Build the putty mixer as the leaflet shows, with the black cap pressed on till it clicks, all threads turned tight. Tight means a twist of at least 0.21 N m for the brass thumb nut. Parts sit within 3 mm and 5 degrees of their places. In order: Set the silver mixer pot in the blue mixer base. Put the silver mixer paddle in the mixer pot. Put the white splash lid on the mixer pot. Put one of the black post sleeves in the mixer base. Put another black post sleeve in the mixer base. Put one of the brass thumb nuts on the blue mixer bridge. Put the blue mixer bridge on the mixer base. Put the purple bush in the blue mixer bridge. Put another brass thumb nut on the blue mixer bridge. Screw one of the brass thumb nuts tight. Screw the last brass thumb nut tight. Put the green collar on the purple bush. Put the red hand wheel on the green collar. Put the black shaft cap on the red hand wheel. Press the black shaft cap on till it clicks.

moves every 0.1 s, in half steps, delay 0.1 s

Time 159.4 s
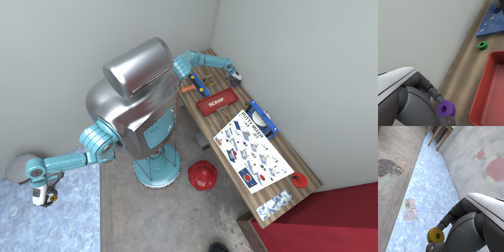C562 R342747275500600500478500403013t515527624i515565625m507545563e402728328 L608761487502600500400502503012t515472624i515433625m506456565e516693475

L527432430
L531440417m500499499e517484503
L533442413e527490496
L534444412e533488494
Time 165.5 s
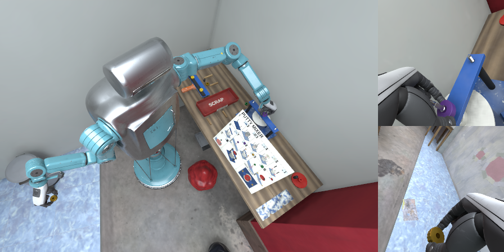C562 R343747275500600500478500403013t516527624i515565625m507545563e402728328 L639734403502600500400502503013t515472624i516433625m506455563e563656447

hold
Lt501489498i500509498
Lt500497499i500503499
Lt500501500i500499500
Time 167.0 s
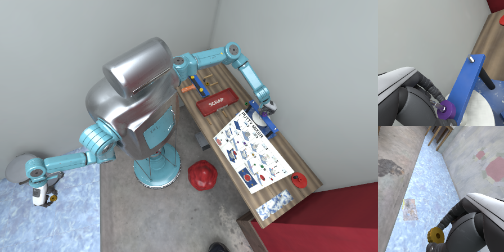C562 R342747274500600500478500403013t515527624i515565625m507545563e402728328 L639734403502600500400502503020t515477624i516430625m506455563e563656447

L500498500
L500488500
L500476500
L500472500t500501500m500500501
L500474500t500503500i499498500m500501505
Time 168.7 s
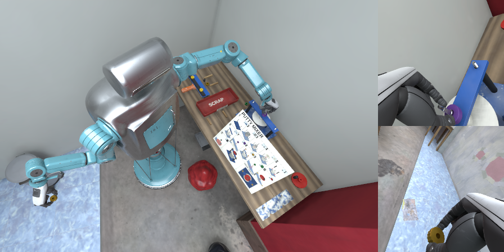C562 R342747274500600500478500403013t515527624i515565625m507545563e402728328 L639728403502600500400502503007t515469624i515438625m506456574e562655449

Lt500499500
Lt500498500i500501500
Lt501495499i501505499m500500498
Lt500499500i500501500m500500501
Lt500496499i500504499m500500499
Lt499503501i499498501m500500501
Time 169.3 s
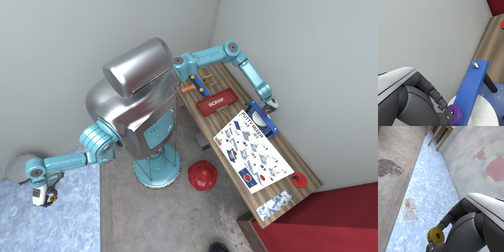C562 R343747274500600500478500403013t515527624i515565625m507545563e402728328 L639728403502600500400502503001t516465624i516441625m506457574e562655449

hold
Lt500503501i500498501
hold
L503502500501500501500
L503506500500500503500
L503506500500500503500
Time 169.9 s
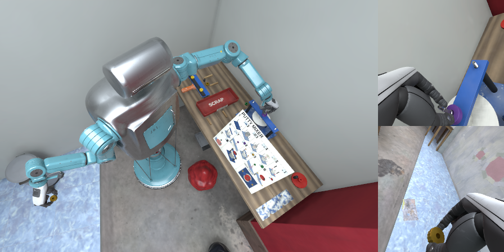C562 R342747275500600500478500403013t515527624i515565625m507545563e402728328 L639729403501600500400501503005t515467624i516439626m506457574e562655449

hold
hold
hold
L500504500
L500510500
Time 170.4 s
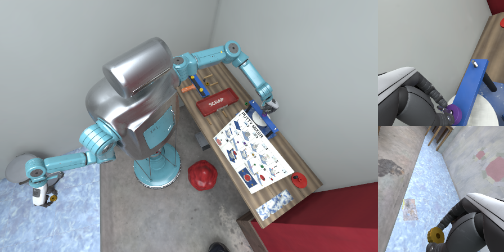C562 R342747274500600500478500403013t515527624i515565625m507545563e402728328 L640729403500600500400500503005t515467624i516439626m506457574e562655448

L500514500
L500516500
L500516500
L501522501
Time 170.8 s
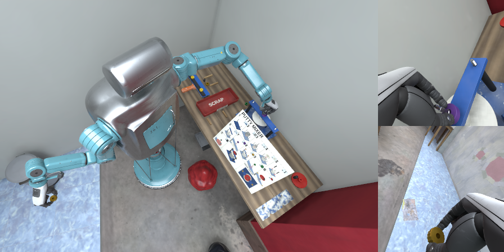C562 R342747274500600500478500403013t515527624i515565625m507545563e402728328 L640731403501600500400501503005t515467624i516439626m506457574e563656447

L500526503
L499528501i499500500
Rt503515496 L499530501
L499530501i500499500
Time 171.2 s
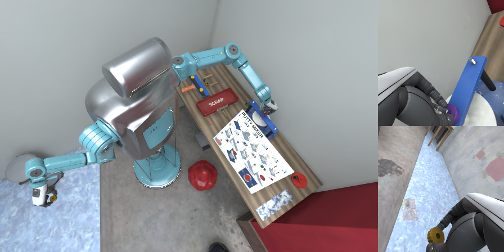C562 R342747274500600500478500403013t515527624i515565625m507545563e402728328 L640732403501600500400501503005t514468625i516440625m506457574e563656447

L500534503m500500501
L500538503
L497540503
Lt502499500
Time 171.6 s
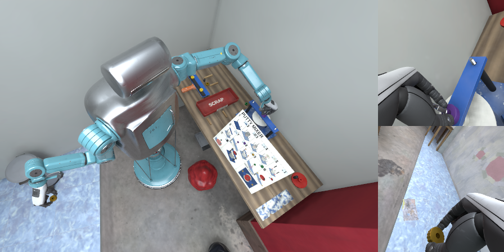C562 R342747274500600500478501403013t516527624i515565625m507545563e402728328 L640733403501600499400502503005t514468624i516440625m506456575e563657446

L500542503
Lt502499500m499500500
Lt502498500i499498500
Lt501497499i500502499m500500499
Lt502493498i501506498m500500497
Lt502492498
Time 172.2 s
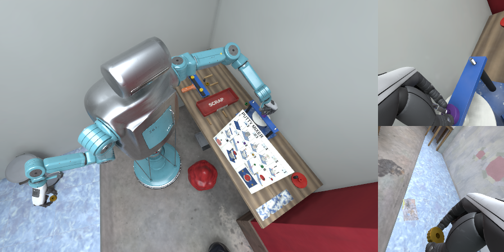C562 R342747275500600500478501403013t516527624i515565625m507545563e402728328 L640733403501600499400501502006t514468624i516440624m506456574e563657446

Lm500500497
Lm500500497
Lm500500497
L506508500501500501500t502493499
L501512501t501499500i500499500m500501500
L499514501501500501500t501511501i500487501m500500502
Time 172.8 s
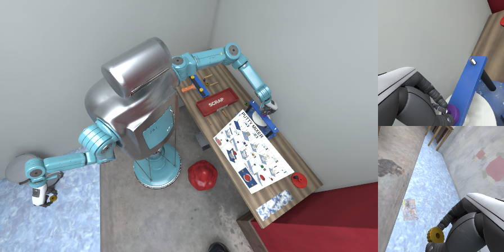C562 R342747275500600500478501403013t516527624i515565625m507545563e402728328 L640733403501600500400501502006t514469624i516440624m506456570e563657446

L493494504t501517500i499479501
L494468506t501520501i499478501m500500503
L491436511i499488500m500500503
L475428526500498500500t500505500i500497500
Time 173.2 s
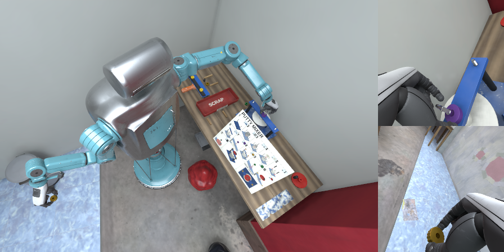C562 R343747274500600500478500403013t516527624i515565625m507545563e402728328 L640728403500600500400500502032t515485624i515420625m506456573e562656448

L454458550500494500500m500500501
L438496568501492501500
L429520576501492501500
L429526576500492500500
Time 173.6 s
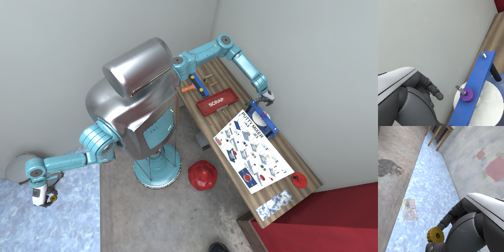C562 R342747274500600500478500403013t516527624i515565625m507545563e402728328 L629722414500600501400500498035t515487624i515420625m506456574e554655461

L429528576499492501500
L429528576500492503500e424522557
L429532576501492501500
L429534574500492500500
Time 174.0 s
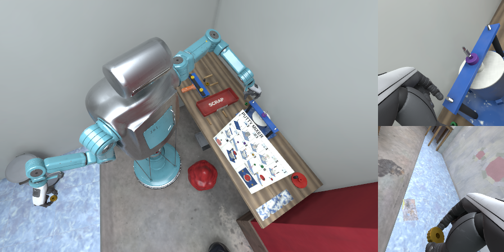C562 R342747274500600500478500403013t516527624i515565625m507545563e402728328 L615727430500600501400500492035t515487624i515420625m506456574e539659475

L431536575500492503500
L431536575500492503500
Rt501515496 L432536574501492501500e416510531
L431536575500490500500e416508525
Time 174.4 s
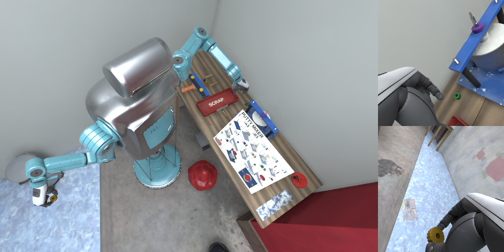C562 R342747274500600500478500403013t516527624i515565625m507545563e402728328 L600735446499600500401499487035t515487624i515420625m506456574e523662483

L432536574500490500500e416508520
L431536575501492501500e418502515
L432536574501492501500e425502509
L431536575499492501500e425496506
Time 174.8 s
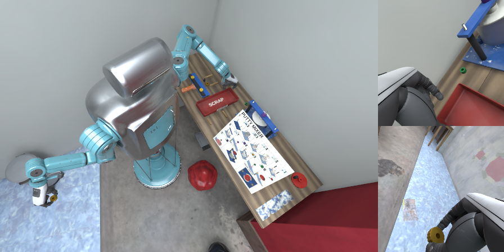C562 R342747275500600500478500403013t516527624i515565625m507545563e402728328 L586742461499600501402499480035t515487624i515420625m506456574e505663488

L431534575499492501500
L431536575500492500500
L432536574500492500500e452480499
L432536574501492501500e466470499
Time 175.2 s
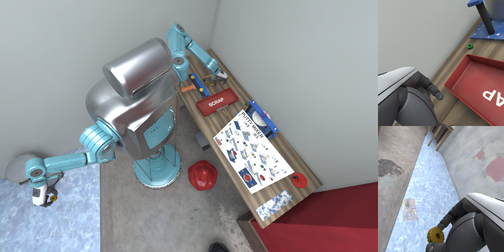C562 R342747274500600500478500403013t516527624i515565625m507545563e402728328 L571749477499600500403499475035t515487624i515420625m506456574e490662488

L435534571501492501500e470478498
L441530565500492500500e468496495
L452524551500494500500e470500495
L465518536500496500500
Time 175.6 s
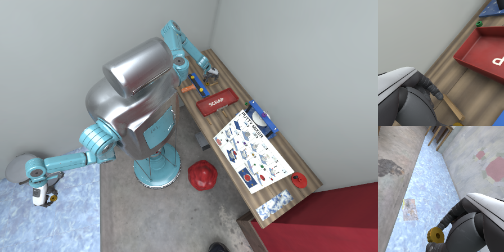C562 R343747274500600500478500403013t516527624i515565625m507545563e402728328 L558756491499600500405499469035t515487624i515420625m506456574e483659488

L483510519
hold
hold
L501502499t500499500
L501514496t500498500i500501500
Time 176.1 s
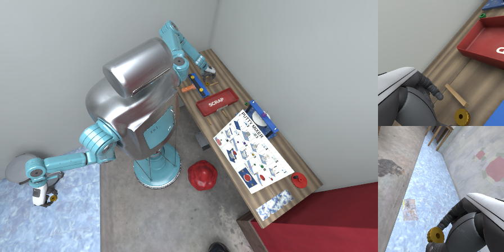C562 R342747274500600500478500403013t516527624i515565625m507545563e402728328 L555758494499600500405499468035t515487624i515420625m506456574e481659487

L502530493t500494500i500505500m500500499
L500542494t500498500i500502500m500501500
L499544496500500497500t500498500i500502500
L500540497t500494499i500506499m500500499
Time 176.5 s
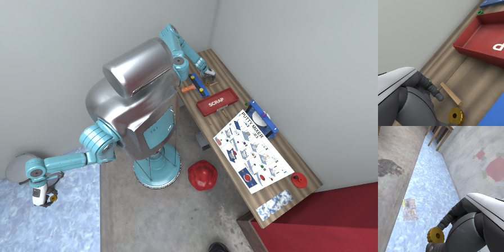C562 R342747274500600500478500403013t516527624i515565625m507545563e402728328 L555763493499600500405499468029t515484624i515423625m506456574e481664487

L500530500t500499500i500501500m500499500
L500518500
Lm500500501
hold
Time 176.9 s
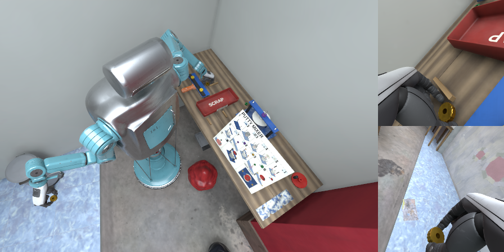C562 R342747274500600500478500403013t516527624i515565625m507545563e402728328 L555769493500600500405500468027t515482624i515424625m506456574e480671486

Lt500502500
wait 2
Lt500503500
L499500501
hold
Lt500503501
Lt500504501
hold
Lt499504500
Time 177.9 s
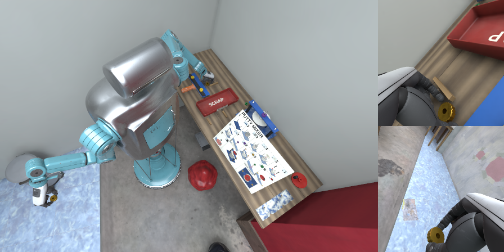C562 R343747274500600500478500403013t516527624i515565625m507545563e402728328 L555769493500600500405500468028t515483625i515424625m506456574e480671486

hold
Lt499501500i500501500
Lt500495500i500505500
hold
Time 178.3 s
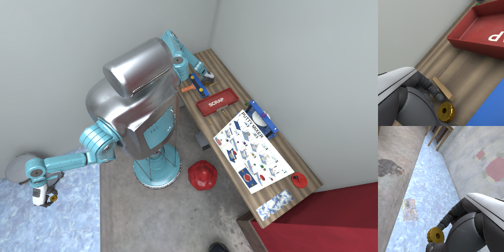C562 R343747274500600500478500403013t516527624i515565625m507545563e402728328 L555769493500600500405500468029t515484625i515424625m506456574e480671486

Lt500494500i500505500
Lt500494500i500505500
Lt500495500i500505500
Lt500495500i500505500
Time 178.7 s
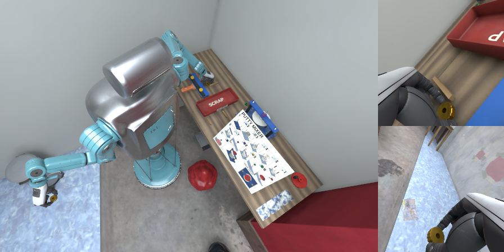C562 R342747274500600500478500403013t516527624i515565625m507545563e402728328 L555769493500600500405500468019t515477625i515430626m506456574e480671486

Lt500494500i500505500
Lt500499500i500506500
Lt500495499i500505499
Lt501489497i502510497m500500497
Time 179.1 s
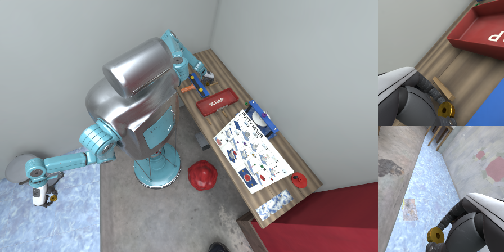C562 R342747274500600500478500403013t516527624i515565625m507545563e402728328 L555769493500600500405500468015t515475625i515434626m506456574e480671486

Lt501482495i502515495
Lm500500497
Lt501483495i502516495m500500497
Lm500500497
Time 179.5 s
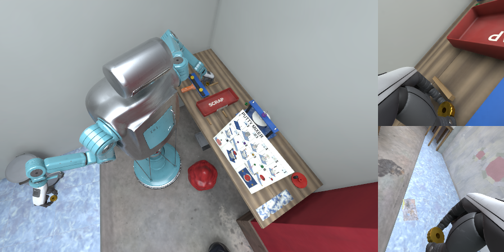C562 R342747274500600500478500403013t516527624i515565625m507545563e402728328 L555769493500600500405500468013t515473624i515435625m506456571e480671486

Lm500500497
hold
Lm500500497
L500494500
L501474499500498500500
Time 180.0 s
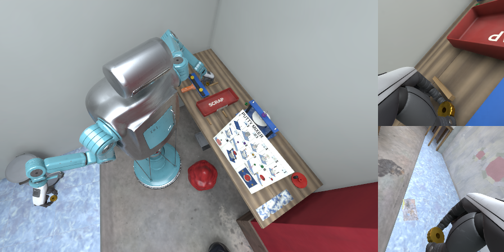C562 R342747274500600500478500403013t516527624i515565625m507545563e402728328 L555769493500600500405500468012t516472624i515434625m506456567e480671486

L509452492m500500497
L524438476500494500500
L545434460499490501500e537450512
L562444443500488500500m500499499e563456514
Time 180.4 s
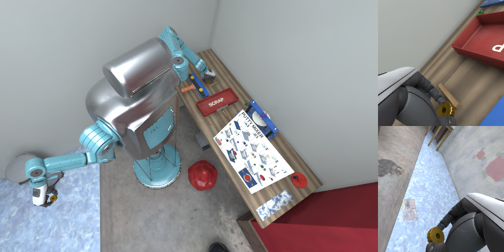C562 R342747275500600500478500403013t516527624i515565625m507545563e402728328 L557761491500600500406500466012t516472624i515435625m506456564e480665487

L572456433500486500500
L576460432500484500500
L576460432500484500500
L575462431500486500500
